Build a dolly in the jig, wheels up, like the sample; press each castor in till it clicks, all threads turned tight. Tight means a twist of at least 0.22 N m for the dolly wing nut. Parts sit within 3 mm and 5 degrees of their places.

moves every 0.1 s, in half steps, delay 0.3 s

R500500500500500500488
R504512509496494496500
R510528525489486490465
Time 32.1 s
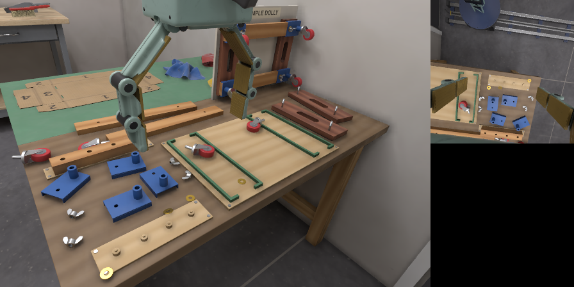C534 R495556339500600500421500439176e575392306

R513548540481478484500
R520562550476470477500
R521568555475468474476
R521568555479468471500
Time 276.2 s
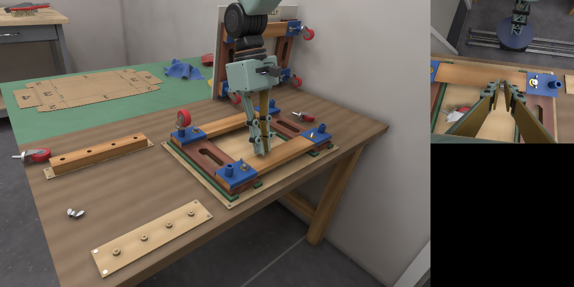C534 R541606407524592470420501440014e561440364

hold
R500500500
hold
R500496500500500500505
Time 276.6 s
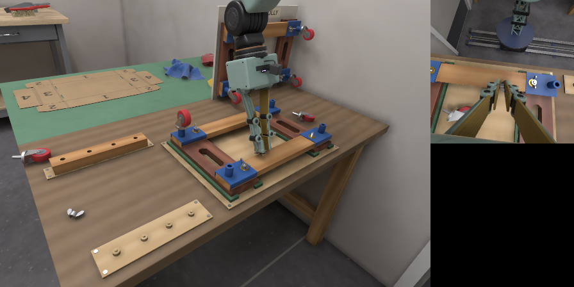C534 R541604407523593470420501440015e561439364

R500476500
R498454499497496501508
R493452496490480502500
R488466492481460502504
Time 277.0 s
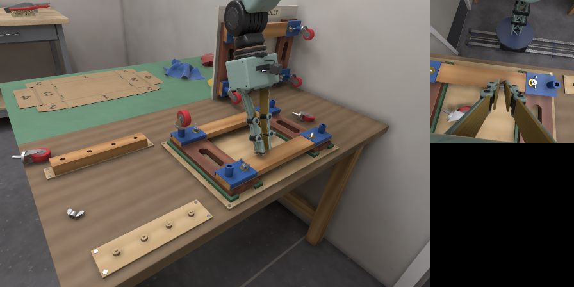C534 R541604407523592470420501440014e561439364

R485486490476450499500
R483500489475448496504
R482510491475446492500
R483510489477446488504
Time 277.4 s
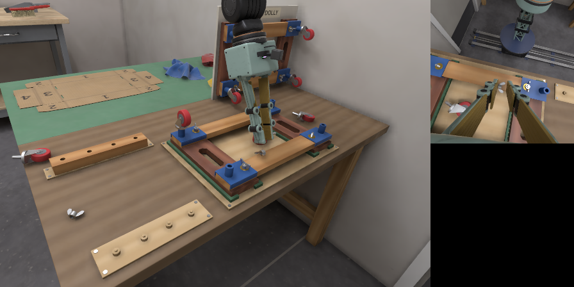C534 R539594406528590467434493425027e558437361

R485510490478448487500
R485512490479448483503
R485510490483448480500
R483510489486448479504
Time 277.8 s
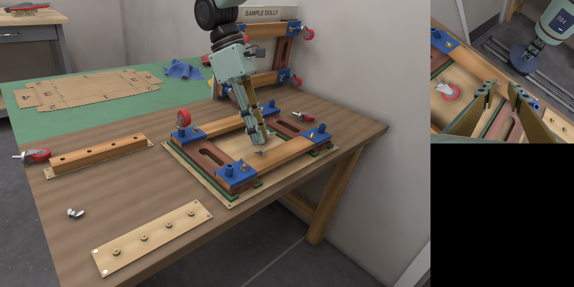C534 R535595404546582466467481408034e546448361

R485510490488448479500
R484510492491450478504
R482508491496450476500
R482508491498450477504
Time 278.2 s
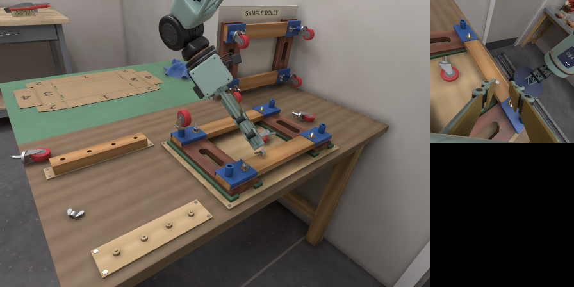C534 R532597402564573476496471404041e535456356

R483508489501450476500
R484508492505450478504
R482510491506452479500
R482508491509456482500
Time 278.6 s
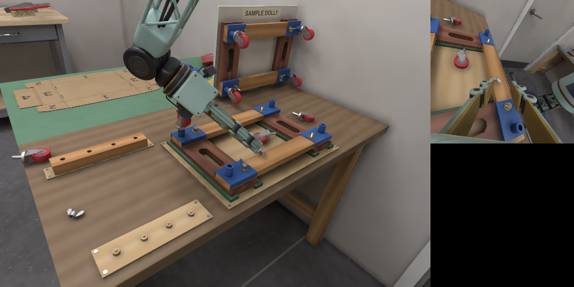C534 R528599400581558503529464411049e517462343

R486508493509464487500
R491504496506476492500
R496502498502488496500
R498500499
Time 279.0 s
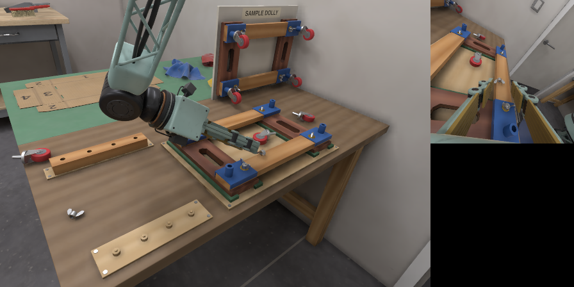C534 R525601398583545533552462423053e507464331

R500500500500500500500
hold
R504502502
R519510507
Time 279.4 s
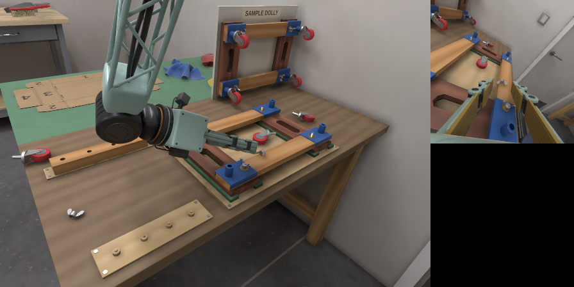C534 R524601398581542541557462427053e506464329

R535518515500498500500
R546524523
R547524526500498500500
R539520520
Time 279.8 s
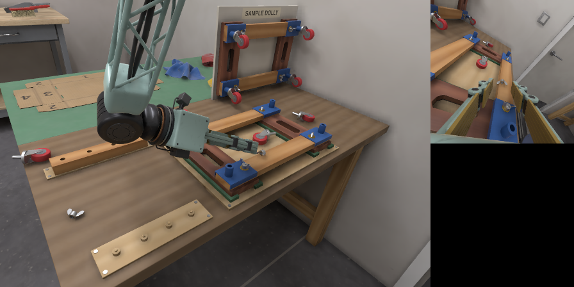C534 R527603399581542541557462427053e507465332

R525512513
R511504505
hold
hold
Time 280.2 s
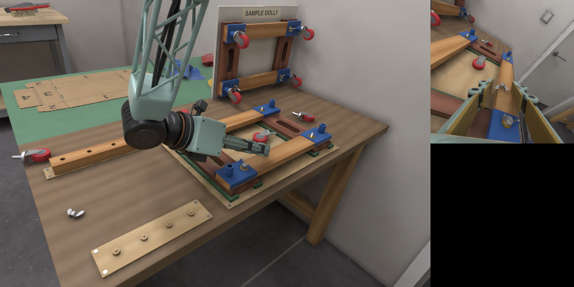C534 R536607404581542542557462428053e510466337

R500500500500498500474
hold
R500500500500500500500
hold
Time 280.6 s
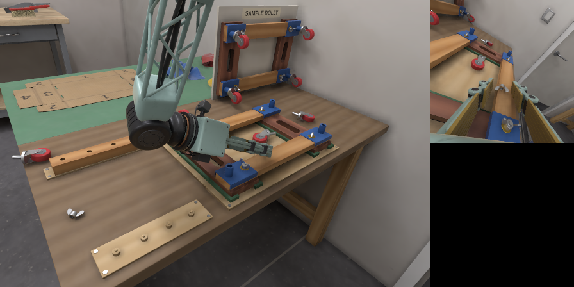C534 R537607404580542542558462428053e510466337

hold
hold
hold
hold
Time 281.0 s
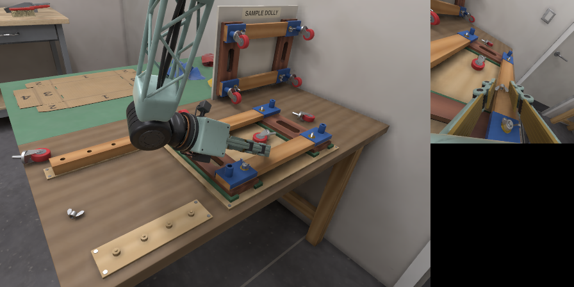C534 R537608404580542542558462428037e510466337

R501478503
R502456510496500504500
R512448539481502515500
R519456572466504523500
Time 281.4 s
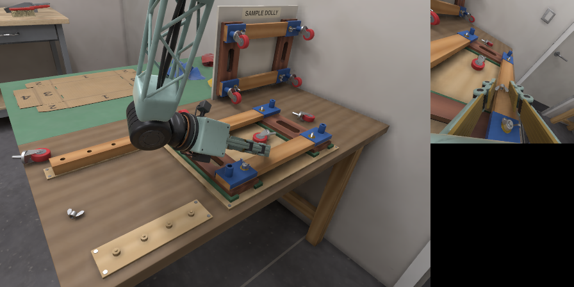C534 R537607404580542542558462428037e510466337

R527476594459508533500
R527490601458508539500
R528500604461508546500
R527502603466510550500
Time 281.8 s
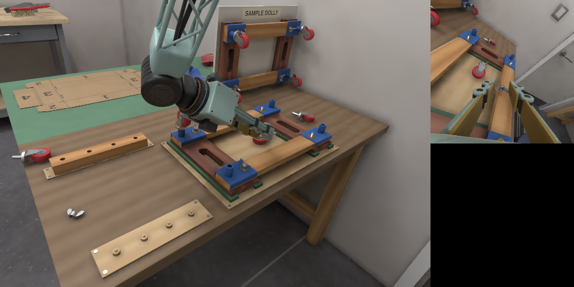C534 R540597418574561529562456435039e527449345

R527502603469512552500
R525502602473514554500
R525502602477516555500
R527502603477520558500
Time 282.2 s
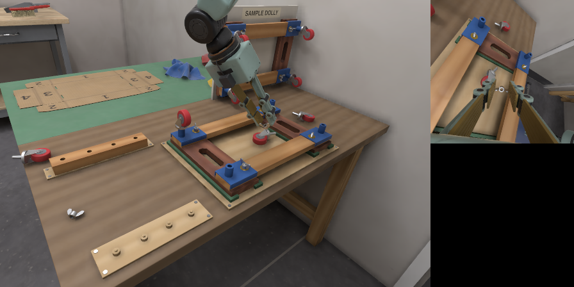C534 R545597437555584506569459441037e546446359

R527504603479524559500
R526506605480528562500
R526508600485530562500
R523512597488530559500
